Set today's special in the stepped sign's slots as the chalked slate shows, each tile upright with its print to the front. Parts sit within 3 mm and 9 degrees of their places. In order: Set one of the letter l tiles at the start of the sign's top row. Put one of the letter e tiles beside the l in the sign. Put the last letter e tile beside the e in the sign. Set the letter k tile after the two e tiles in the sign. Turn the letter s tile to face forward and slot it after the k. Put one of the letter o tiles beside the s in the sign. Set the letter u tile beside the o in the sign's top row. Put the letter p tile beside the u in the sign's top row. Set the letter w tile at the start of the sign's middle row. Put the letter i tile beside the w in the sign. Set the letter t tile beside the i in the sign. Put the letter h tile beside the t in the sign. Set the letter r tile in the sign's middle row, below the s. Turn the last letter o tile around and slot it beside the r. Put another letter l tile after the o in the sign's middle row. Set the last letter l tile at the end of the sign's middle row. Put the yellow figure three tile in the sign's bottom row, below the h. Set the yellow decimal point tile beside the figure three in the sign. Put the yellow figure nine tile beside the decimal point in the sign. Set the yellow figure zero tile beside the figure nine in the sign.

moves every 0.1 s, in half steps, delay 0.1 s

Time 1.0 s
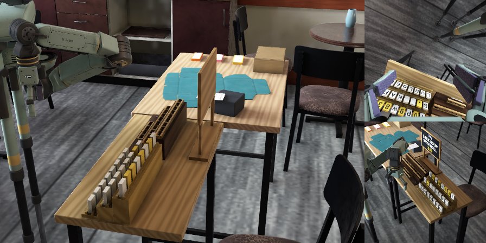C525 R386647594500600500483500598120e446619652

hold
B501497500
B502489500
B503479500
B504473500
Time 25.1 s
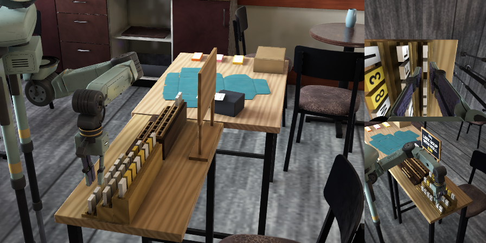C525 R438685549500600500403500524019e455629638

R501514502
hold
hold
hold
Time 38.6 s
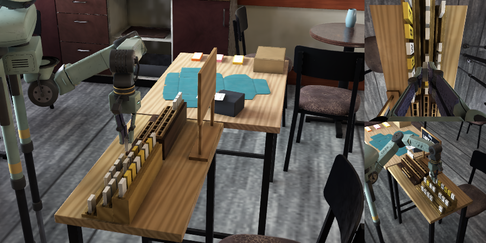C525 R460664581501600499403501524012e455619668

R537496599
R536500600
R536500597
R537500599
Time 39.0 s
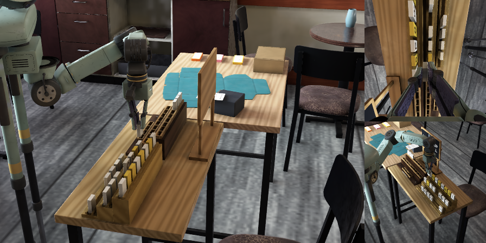C525 R467663600501600499403501524012e453621687

R536500597
R539500600
R537498599
R537500599
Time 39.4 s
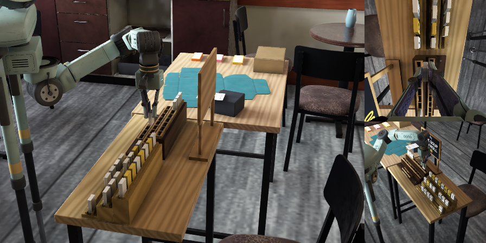C525 R476663624500600499403500524012e447625705

R539500600
R539500597
R537500599e457492548
R536502597e454488545
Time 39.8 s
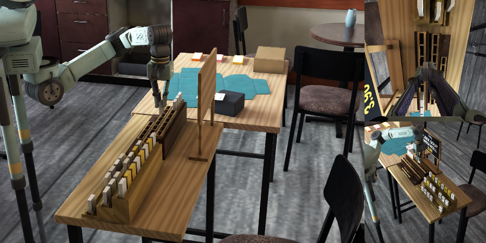C525 R485663646500600499403500524012e440629718

R533506590e465504539
R531516578e476514530
R524524561e484518524
R516528541
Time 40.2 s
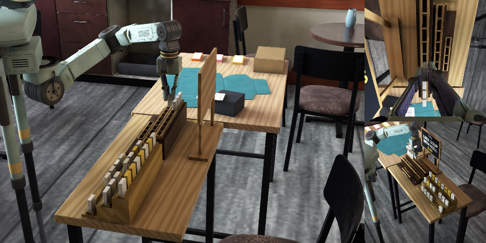C525 R492666665500600500403500524012e432629727

R508528522
R502526506
R500518500
R500512500
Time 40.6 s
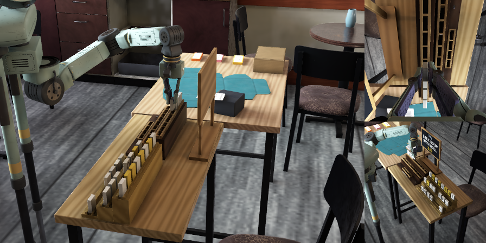C525 R493671669500600500403500524012e431633730

hold
hold
hold
R500504500e497494500
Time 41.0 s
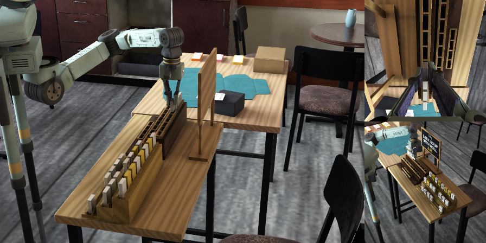C525 R493672669500600500403500524012e431634731

R500510500e493488501
R500514500e493486501
R500516500e493486501
R500516500
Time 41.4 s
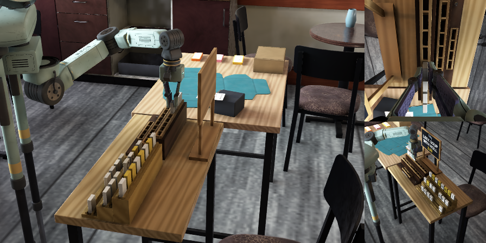C525 R493675669500600500403500524012e430632731

R500512500
R500506500
hold
hold
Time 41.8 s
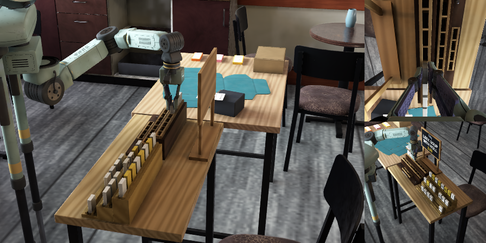C525 R493677669500600500403500524012e429631731

R500500500500500500507
hold
hold
hold
hold
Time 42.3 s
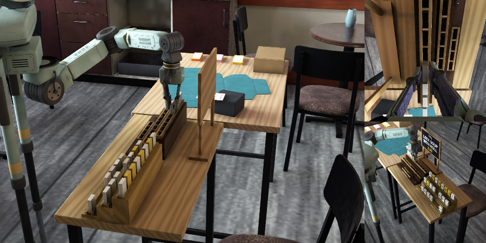C525 R493677669500600500403500524019e429631731

hold
R500490500
R499478498
R495468488
R492462475
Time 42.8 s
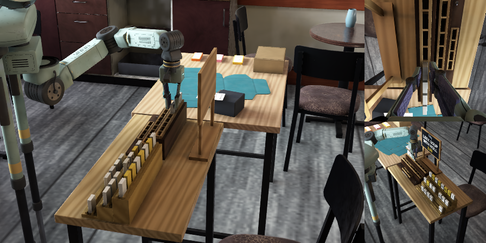C525 R493675669500600500403500524019e429630731

R488468451
R480478426
R475486409
R471490402
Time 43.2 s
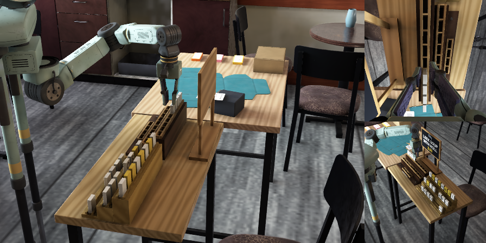C525 R490668659500600500403500524019e432626725

R473494401
R471498399
R470500398
R471500399
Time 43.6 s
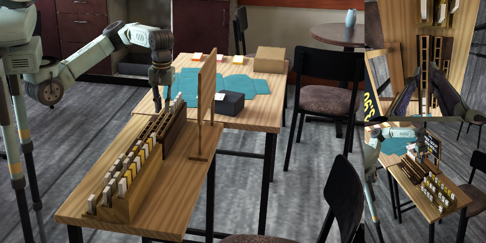C525 R485666640500600500403500524019e440621714

R471498399e542504432
R473498401e547518428
R473500408
R475500417
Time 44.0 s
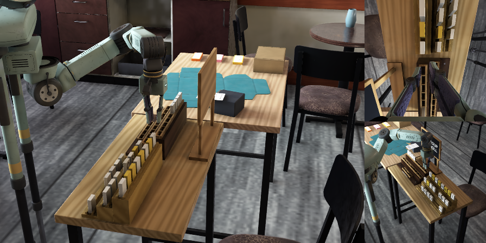C525 R478666615500600501403500524019e449621699

R480498431
R485498447
R491500464
R494500477
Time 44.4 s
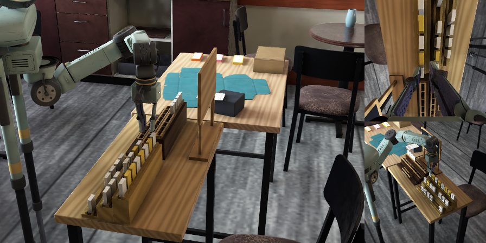C525 R474666599500600501403500524019e453620686

R498500488
hold
hold
hold
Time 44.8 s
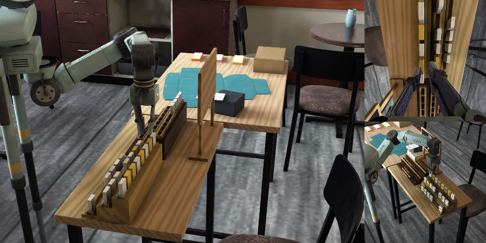C525 R473666596500600500403500524019e454620683

R492502496
R484504490
R475508482
R465512477
